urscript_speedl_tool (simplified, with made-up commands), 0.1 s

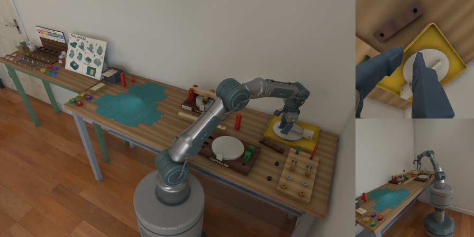R 543 883 1022, 0 99 15, 5 -15 99, 23. Base. Camera 987, -1 62 78, 100 2 0

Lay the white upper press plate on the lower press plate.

speedl(in_tool([-0.171, 0.159, 0.036, -0.15, -0.14, 0.87]), a=5)
rq_move(190)
set_base([0.000, 0.000, 0.00])
